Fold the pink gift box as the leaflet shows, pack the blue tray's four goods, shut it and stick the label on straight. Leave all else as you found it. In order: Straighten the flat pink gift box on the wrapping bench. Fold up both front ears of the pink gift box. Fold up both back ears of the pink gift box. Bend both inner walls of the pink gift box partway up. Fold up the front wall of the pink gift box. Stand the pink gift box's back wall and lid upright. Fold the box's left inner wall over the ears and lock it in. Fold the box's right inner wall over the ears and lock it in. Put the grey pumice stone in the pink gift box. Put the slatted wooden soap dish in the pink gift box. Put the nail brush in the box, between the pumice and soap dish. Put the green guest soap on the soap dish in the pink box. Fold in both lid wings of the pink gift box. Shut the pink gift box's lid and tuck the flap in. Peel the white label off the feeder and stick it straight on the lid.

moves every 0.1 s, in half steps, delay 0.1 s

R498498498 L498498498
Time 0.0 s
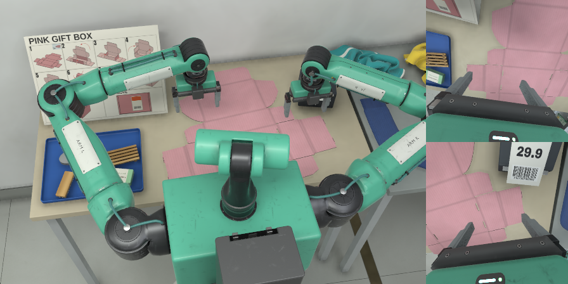C554 R568792489500600500599500517110e652749449 L485780483500600500599500516110e398736453

B497498501
B489493502
B478486504
B467479506
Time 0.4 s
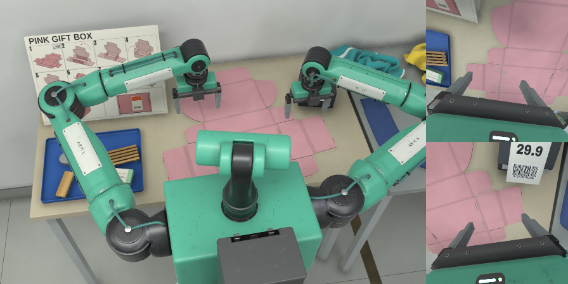C554 R569792487500600499599500517110e653749448 L486780481500600499599500516110e399736451

B458473508
B451469509
B447466510
B445465510
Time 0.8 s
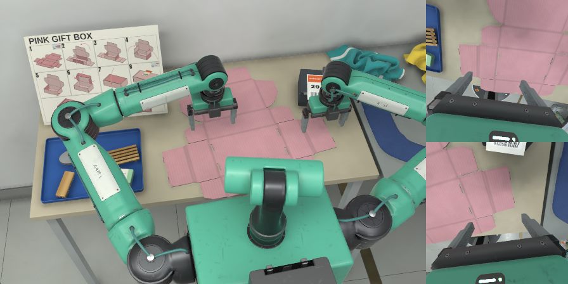C554 R581792472500600500598500519110e665749436 L499780464500600499598500519110e410736434

B446466510
B450468509
B456472508
B465477507
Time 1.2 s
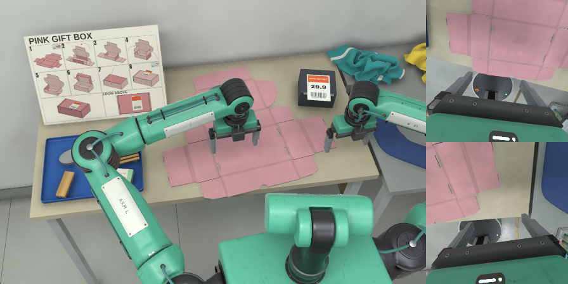C554 R596792454500600500598500522110e680749421 L514780444500600500598500521110e426736411

B474483505
B485490503
hold
hold
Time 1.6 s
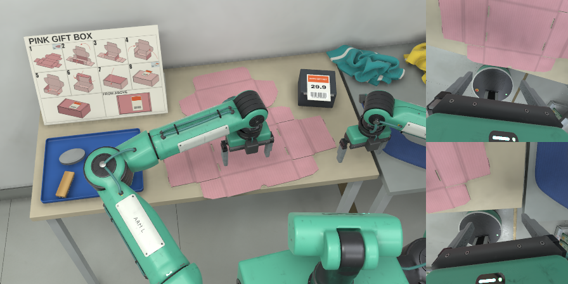C554 R603792447500600500597500524110e688749414 L521780436500600500597501523110e435736400

hold
hold
R504496494
hold
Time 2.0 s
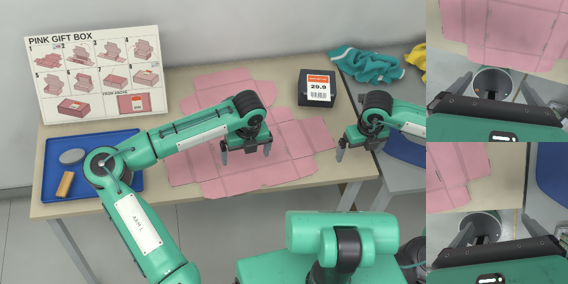C554 R602792448500600500597500523110e689749414 L520780436500600499597500523110e435736400

hold
L498500498
hold
hold
E501499
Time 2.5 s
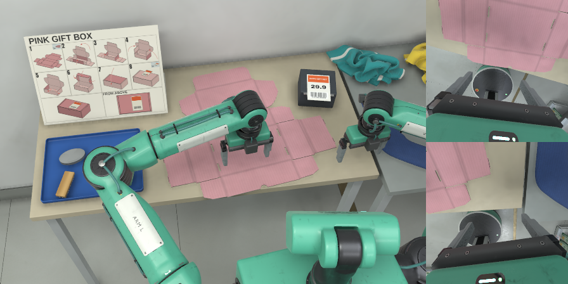C554 R602792447500600500597500523110e689749413 L520780436500600499597500523110e435736400

E516485
E541462
E565439
E573432
E557447
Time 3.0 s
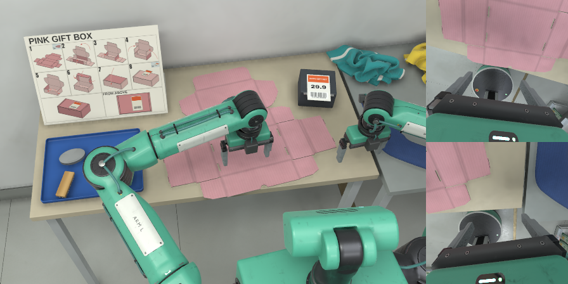C554 R602792447500600500597500523110e689749413 L520780436500600499597500523110e435736400

hold
hold
hold
hold
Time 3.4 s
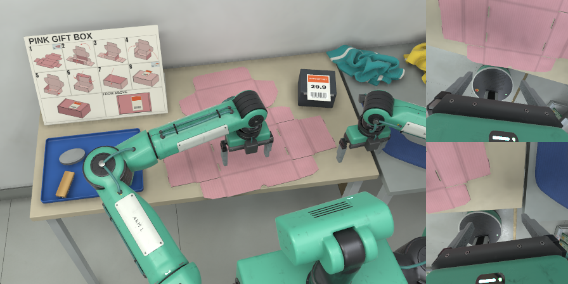C554 R602792447500600500597500523110e689749413 L520780436500600499597500523110e435736400

hold
hold
R469508524 L474520517
R440518550500498500496 L449540536500498500495
R423526564 L433552546
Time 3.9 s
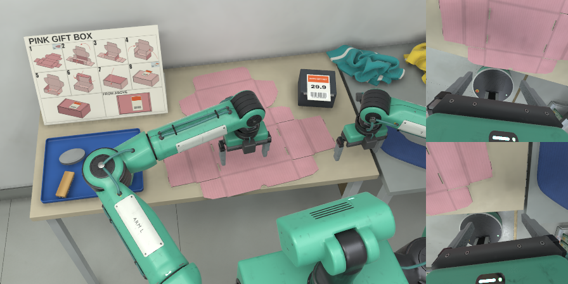C554 R599793451500600500597500524110e687749415 L517783438500600500597501523110e434737399

R424524562500498500493 L436552545
R426522561502498501500 L439548541502498501500
R428524561e424502556 L441548542502496501496
R428524561502498501500e421498551 L438548543
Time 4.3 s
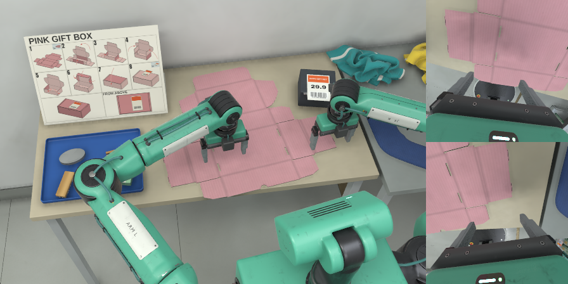C554 R583799464500600499597500525103e672750429 L504794449500600499597500524101e428745396

R428524561502498501497e420506546 L441552542e486526491
R429530559e419516544 L446558538502498501500
R434540555e428518536 L454564532
R457558537 L471570518
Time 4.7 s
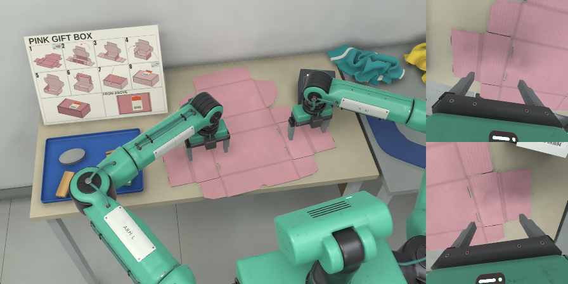C554 R568805477500600499597500526100e656751439 L492806458500600500597500526101e424750394

R478570518 L487568508
R494560505 L497552501
R500536500 L501530498
R501514498 L501512498
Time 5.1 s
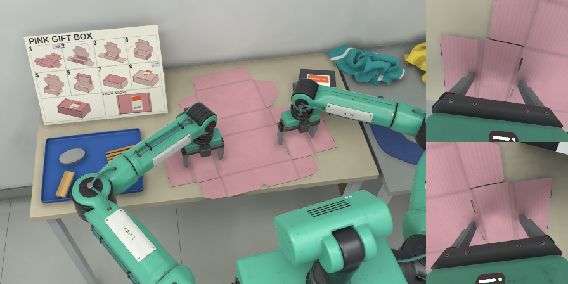C554 R563818481500600500597500526100e649757442 L489818460500600500597500526101e423757393

hold
hold
R499508485500504500500 L494508498500506500500
R495512469500510500500 L487510500500512500500
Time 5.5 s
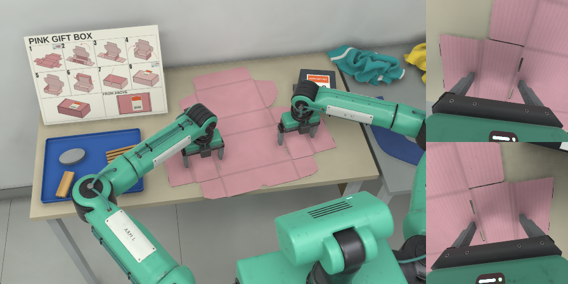C554 R563818481500600500597500526100e649758442 L489818460500600501597500526101e423758393

R492512460498516499500 L481510500500516500500
R491512455498516499500 L479510502500516500500
R493512456498512499500 L477510505500512500500
R495512456498510499500 L479510506500510500500
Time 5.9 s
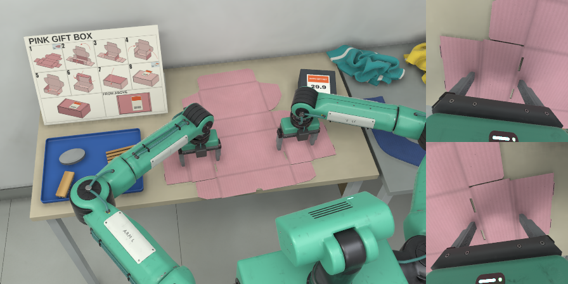C554 R562818474500600501599500516100e650758442 L487818460500600500599500516101e422758392

R500512468 L486510506
R500508481 L491506501
R501486484 L496482492
R501462477 L502458480
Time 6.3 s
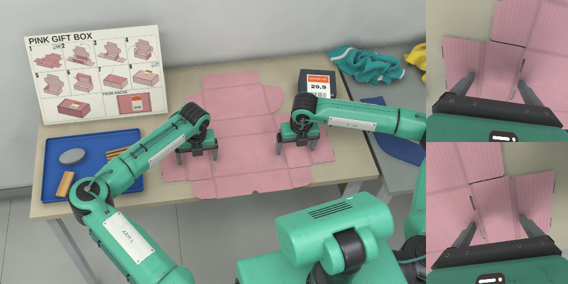C554 R561818470500600501599500513100e651758441 L485818461500600500599500513101e422758392

R501458458499500502500 L513458454503500499500e483476482
R503478436499500504500e519490491 L520480431501500496500
R502496427499500504500 L520498423499500496500
R501502429499500504500 L522504425499500496500
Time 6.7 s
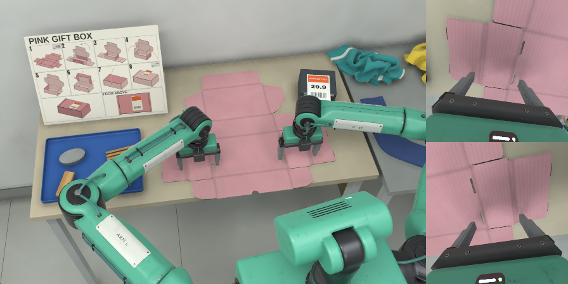C554 R562813460498600500599502513100e654756440 L487813450502600501599498513101e418755388

R500506429498500506500 L522508425500500494500
R500504433 L520504429
R501502456 L513502452
R501500484499500502500 L504500482501500498500
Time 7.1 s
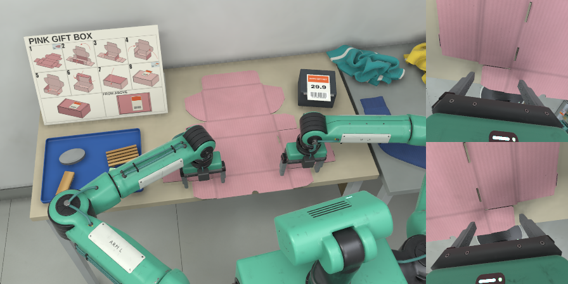C554 R562814446495600500599505513100e658756438 L491814436505600501599495513101e412756381

L501500498
hold
hold
hold
R499498497 L501498498
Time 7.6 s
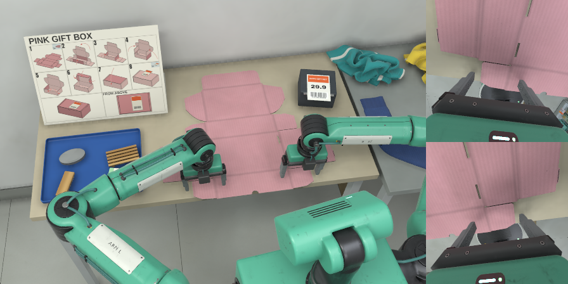C554 R562814446495600500599505513100e658757438 L491814435506600501599494513101e412757380

R499498496
L501498498
hold
hold
R504512499500498500500 L504512495
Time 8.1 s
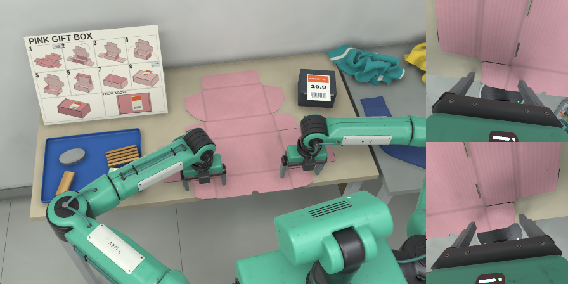C554 R562814445495600499599505513100e658757438 L491814435506600501599494513101e412757380

R506526500 L504526493500498500500
R504528499 L504528493
R500518500 L503518497
R490508497 L511510499
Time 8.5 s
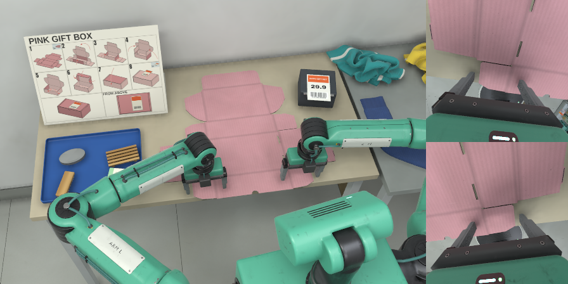C554 R562818446495600499599505513100e659759438 L492818434506600501599494514101e412759381

R483506495 L519508500
R475504494 L527506502
R474502496 L527502502
R482494496 L521494500
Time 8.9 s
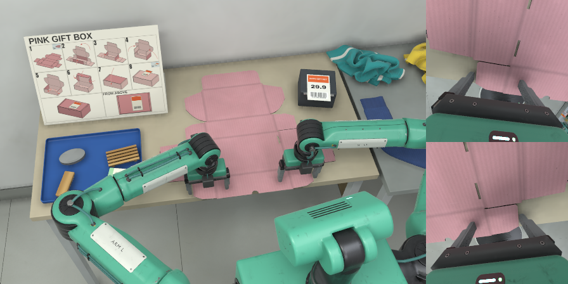C554 R560819445497600500599503514101e655759439 L494819434503600501599497513102e414759383

R484484497 L519484500502500494497
R483470495501498504500e490484505 L521470500501502496500e507484511
R479460493499498502500e483476507 L525462502501502498500e513478512
R473460493500500500500 L531460501500500500500e517478520
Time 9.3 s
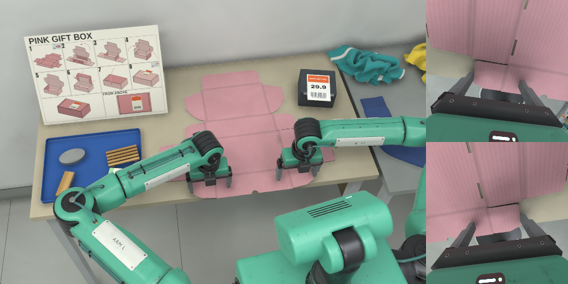C554 R559816445498600500599502513103e654757440 L495816434502600500599498514103e415757384

R468466494500500500500 L535466503500500500500
R475476494 L529476503
R487490496 L515490500
R511508499499500510500 L490510497501500490500
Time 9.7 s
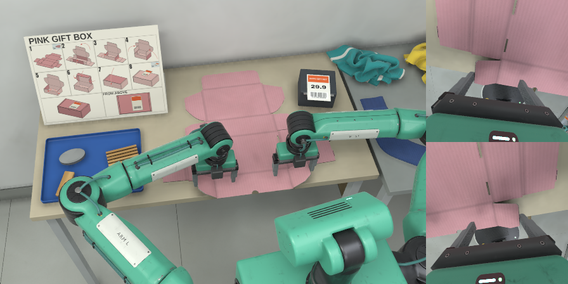C554 R556808445503600500599497513101e648752442 L498808435497600500599503514102e419752389

R529524501498500514500 L471526493502500486500
R533542502497500516500 L466544494503500484500
R523550501499500516500 L477550495504500482500
R499530497498500520500 L501530498505500478500
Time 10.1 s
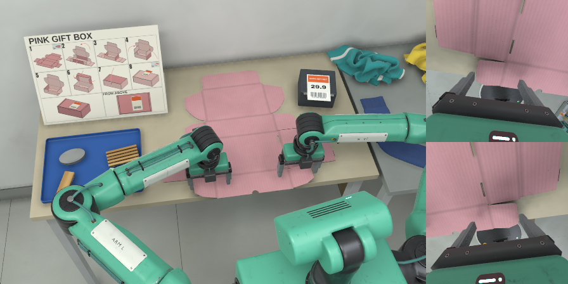C554 R560813445496600499599505514100e656756439 L494813434504600501599496514100e413756383

R478500495498500527500 L520500502504500474500
R477482495497500530500 L523482501505500470500
R487480496496500532500 L516480501506500468500
R489472496497500530500 L515474500503500470500e479512468
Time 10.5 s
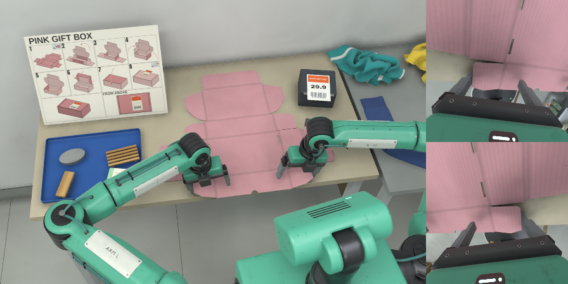C554 R558816445478598497597522513101e664761435 L495816435522598503597478513101e409762376

R485464495496500526500 L516466501503502471500e488502479
R478456495496500520500e508494494 L525456502502500480500e495496494
R470450495498500514474 L530448503502500486474
R464458493 L537456503
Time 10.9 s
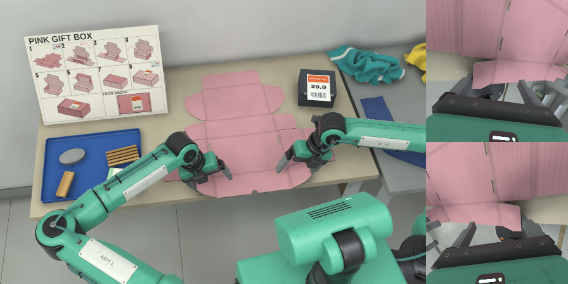C554 R556809445461592494591539512100e669762431 L498809435539592505591460513100e406762371

R463476492499500502460 L539474504501500498460
R462496494500500500469 L539496504500500500473
R464512495500500500468 L535514503500500500471
R466530494 L533530502
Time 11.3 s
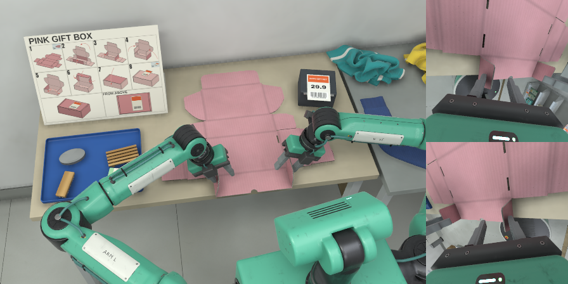C554 R548803444459591494590542512048e664761435 L506803436542591506590458512048e409761377

R471540493 L533540502
R473548493 L530548503
R476550497 L527550502
R484534497 L515534500
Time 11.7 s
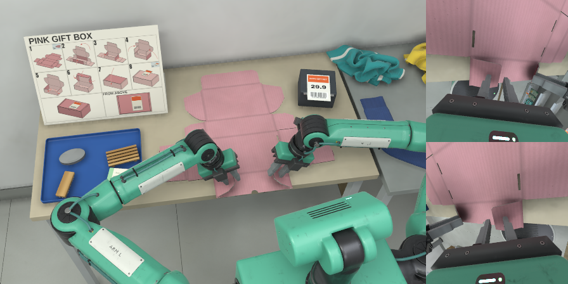C554 R541811443459591494590542512028e657765438 L513811437542591505590458512028e413765381

R497506497502500501497 L504508499503500499497
R509480499e509486497 L492482498e494486494
R520460502499500502505e521478492 L480460496501500498505e488478486
R537448503e535478484 L464448493
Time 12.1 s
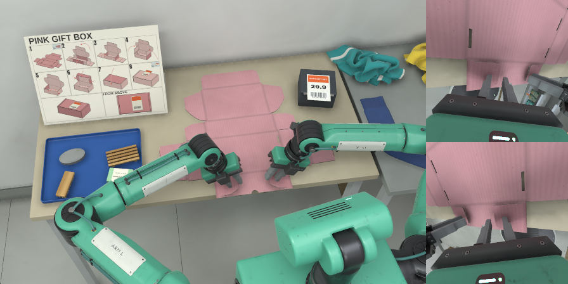C554 R540814442459591495590541512025e656765439 L514814437542591506590458512025e413766382

R547456502499500502510e545482477 L453454489500500500510
R555470505 L445470489
R555482513500500500504 L442484496500500500504
R536492547501498496500 L453492536499500502500
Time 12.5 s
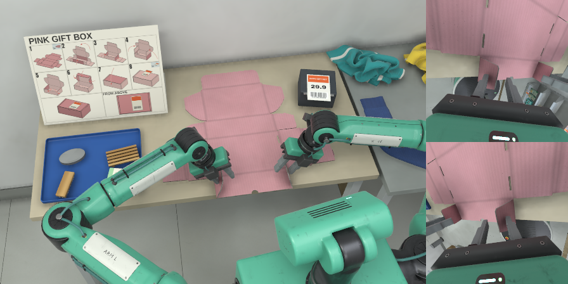C554 R550805444458590494590543512040e666761434 L505805436542591506590458512040e408762375

R513500586501498492516 L465500579498500508516
R502506608501500484500 L470506602497500516500
R503508610503502476516 L467508603497500524516e552480569
R504506606507500473500 L468506601497500529500e561472574
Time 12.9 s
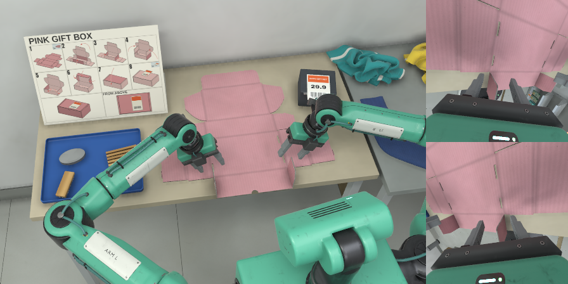C554 R554805459463593494592537513060e664761435 L496805449537593505592462513060e411761379

R504506606507500473516e425478537 L468506601497500529516e566474576
R504510606505500472500e420478533 L468510601497500529500e574480572
R502512606505500472508 L469512599497500529508e581482570
R502530593505500477500 L472530588498500525500
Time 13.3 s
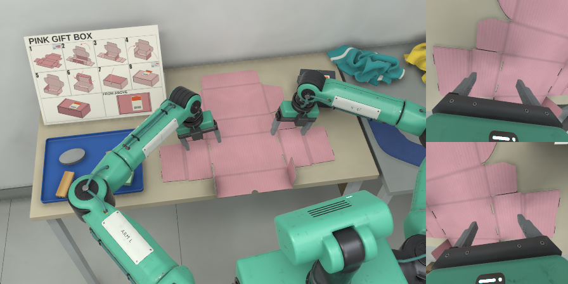C554 R555807482482598497597518514092e649756442 L489807471519598502597481513092e424756394

R501544576505502483500e435510519 L477544572500498519500
R501530544e461506511 L487534540
R500512513503500497500e482502505 L496512513
R501500498 L499500497
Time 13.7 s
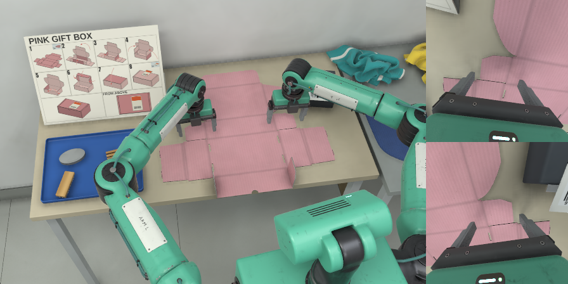C554 R555814498495600498599506513100e637757446 L485814487506600500599494514100e437756403

hold
R500500500 L500502500
R497512501 L499512504
R497522501 L500522506
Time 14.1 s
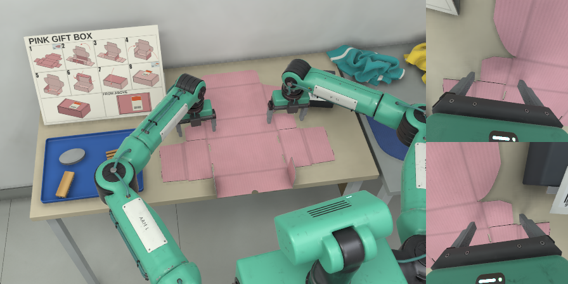C554 R555814498495600499599505514100e636757446 L485815487506600501599494514100e437756403

R498524499 L501524504
R498518499 L502518501
R490508497 L509506499
R480504496 L518506502
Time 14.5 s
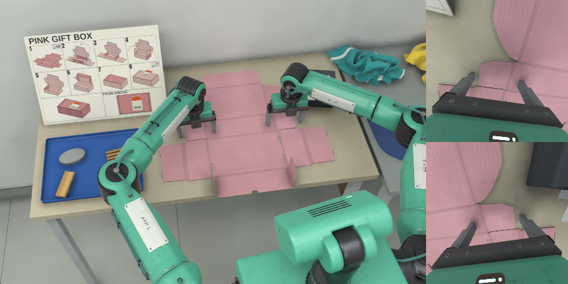C554 R555818499495600499599505514101e636759446 L485818488505600501599495514100e438758404

R475504494 L527506502
R476500497 L529502503
R482494496 L523494501
R487482496 L519484500
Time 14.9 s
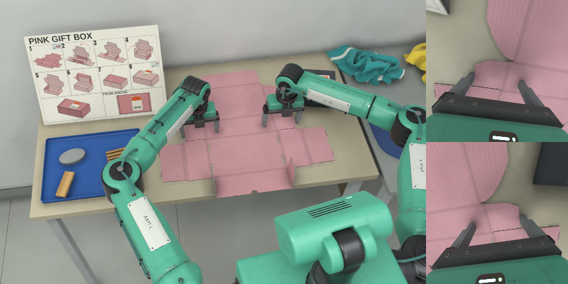C554 R552819498497600499599503513102e632759447 L487819488503600501599497514102e440758406

R483468493501498504500 L521470498501502496500
R480458491499498502500 L524460497501502498500
R473458492501498498500 L532458500499502502500
R469464492501500496500 L535464501499500502500
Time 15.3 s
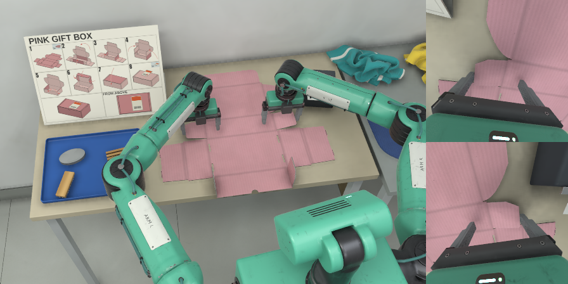C554 R551814498498600500599502513102e631756447 L488814489502600501599498514102e441756406

R475476494 L529476501500500500500
R487490496 L515490499
R511508497499498508500 L491508495501502490500
R529522501498498512500 L473524493502500486500
